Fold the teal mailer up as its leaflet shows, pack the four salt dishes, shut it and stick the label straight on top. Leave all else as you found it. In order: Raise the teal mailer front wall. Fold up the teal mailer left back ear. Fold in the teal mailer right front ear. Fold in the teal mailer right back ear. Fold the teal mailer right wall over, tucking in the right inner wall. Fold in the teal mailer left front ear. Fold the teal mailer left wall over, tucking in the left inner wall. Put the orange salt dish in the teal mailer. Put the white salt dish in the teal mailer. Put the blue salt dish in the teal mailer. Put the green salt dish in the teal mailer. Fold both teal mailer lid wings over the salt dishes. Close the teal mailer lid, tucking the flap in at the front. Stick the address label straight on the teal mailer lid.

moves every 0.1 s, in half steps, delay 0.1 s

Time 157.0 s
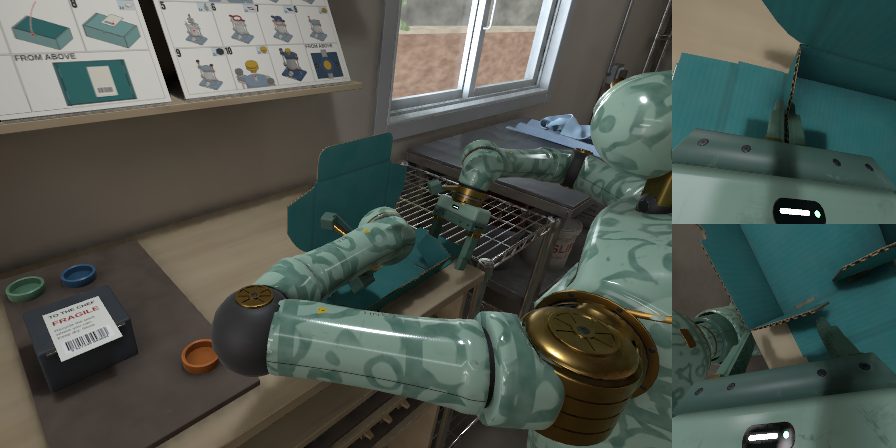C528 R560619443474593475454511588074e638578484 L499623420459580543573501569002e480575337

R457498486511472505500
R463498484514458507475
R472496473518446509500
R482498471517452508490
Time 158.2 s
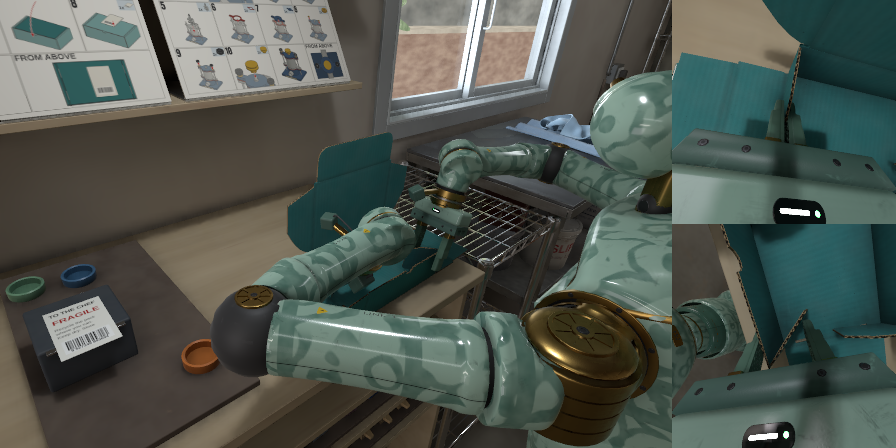C528 R551618441475594476447507584066e632577483 L499623420459580543573501568002e480575337

R512500525488528496500
R512500514496510498510
R526498516503498501500
R538492535507478507487
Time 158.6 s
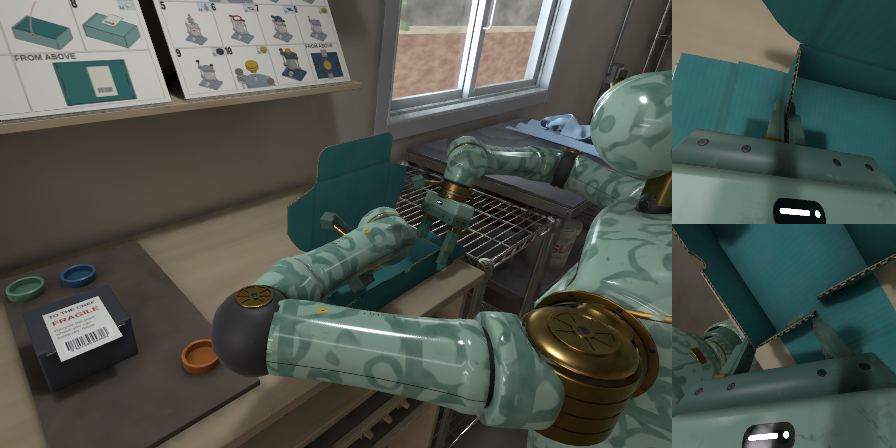C528 R556618447473593474464515592077e639578484 L499623420459580543573501569002e480575337

R542484561513452513500
R531484556512454511500
R514492527506476505500
R502500506
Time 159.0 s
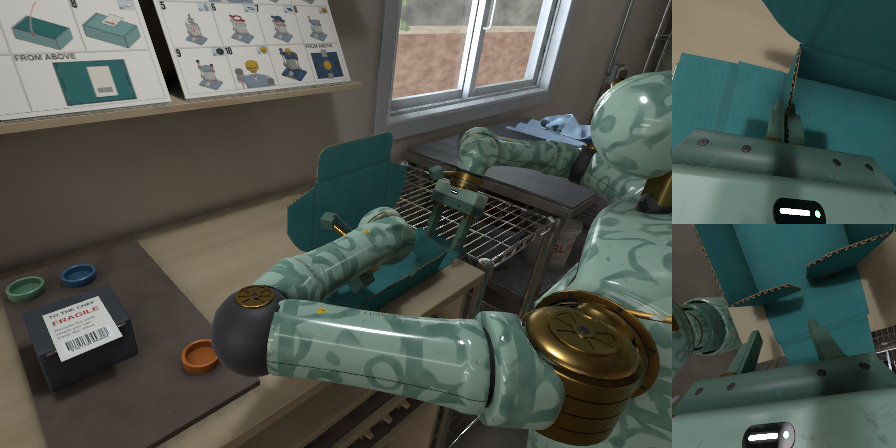C528 R564615457472592474439504579064e648575485 L499623420459580543573501569002e480575337

hold
hold
hold
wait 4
R497502502
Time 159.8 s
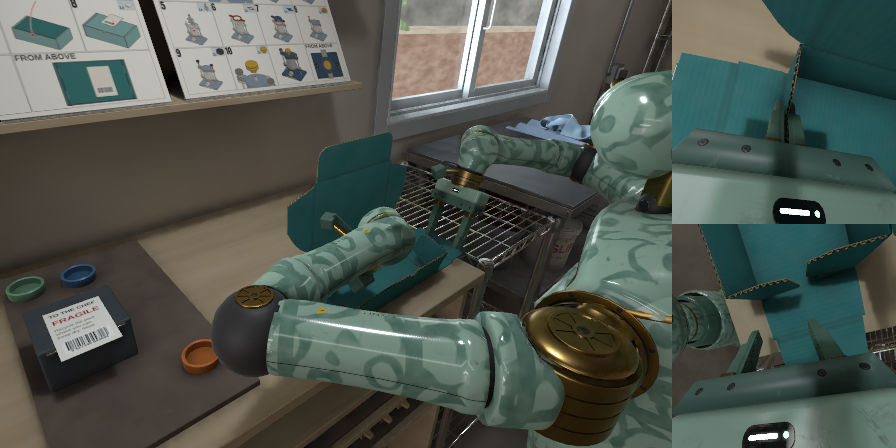C528 R564615457473593474438504579064e648575485 L499623420459580543573501568002e480575337

hold
R498500501
hold
R499494496502500499505
R495462479507494495500
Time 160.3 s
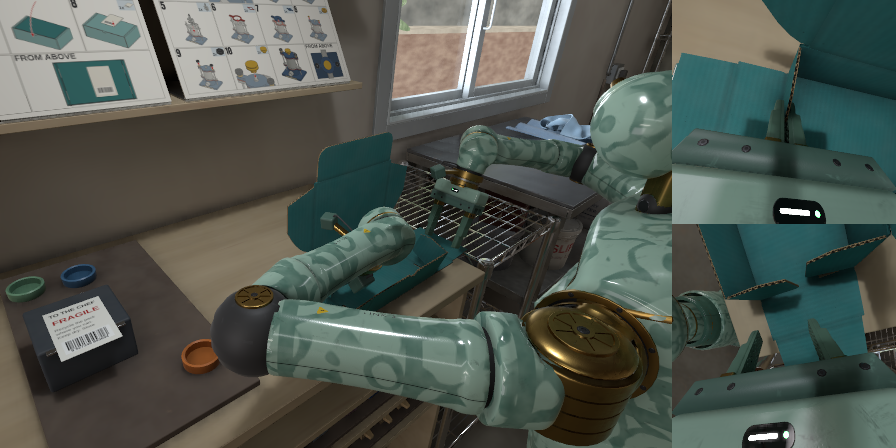C528 R564615457473593474438504579068e648575485 L499623420459580543573501568002e480575337

R488432457513488491500
R474440430518488488500
R462466417520492484500
R464496433518498483500
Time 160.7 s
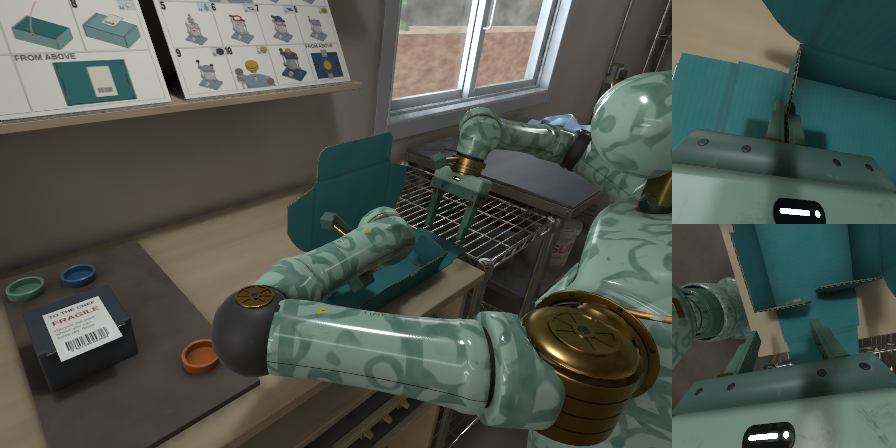C528 R559603445481597483433500574069e631563482 L499623420459580543573501569002e480575337

R473522458511504485500
R486548483508504490500
R491564501505504494485
R489560515502516496500
